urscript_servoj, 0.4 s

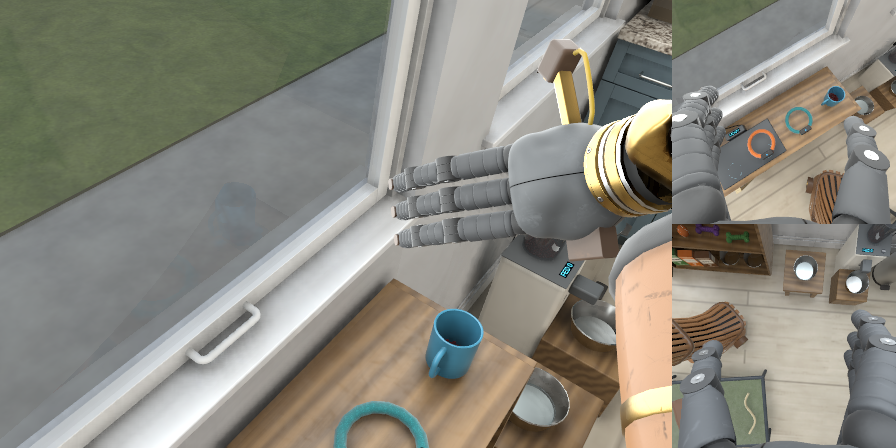R joints 30 97 118 -61 89 -112, 424 -383 1236, 28 33 -90, 80 -60 3, 126, tips 0 -75 145, 23 74 147, 0 74 147, -23 74 147. L joints 38 127 118 -69 76 -61, 410 465 1401, 65 21 -73, 17 -98 -13, 126, tips 0 74 145, 23 -72 147, 0 -72 147, -23 -72 147. Torso joints 738. Camera 43 669 1716, 73 -16 -66, -14 -99 8
servoj([0.5216, 1.6847, 2.0598, -1.0681, 1.5479, -1.9487]) # right
rq_move(0) # right
set_thumb([0.000, -0.075, 0.145]) # right
set_index([0.023, 0.074, 0.147]) # right
set_middle([0.000, 0.074, 0.147]) # right
set_ring([-0.023, 0.074, 0.147]) # right
servoj([0.6664, 2.2215, 2.0591, -1.2009, 1.3197, -1.0588]) # left
rq_move(0) # left
set_thumb([0.000, 0.074, 0.145]) # left
set_index([0.023, -0.072, 0.147]) # left
set_middle([0.000, -0.072, 0.147]) # left
set_ring([-0.023, -0.072, 0.147]) # left
set_torso([0.738])

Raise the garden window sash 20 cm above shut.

servoj([0.5179, 1.6905, 2.0603, -1.0649, 1.5420, -1.9506]) # right
servoj([0.5887, 2.1568, 2.0800, -1.3292, 1.3373, -1.0870]) # left
rq_move(64) # left
set_thumb([0.000, 0.059, 0.145]) # left
set_index([0.023, -0.052, 0.147]) # left
set_middle([0.000, -0.052, 0.147]) # left
set_ring([-0.023, -0.052, 0.147]) # left
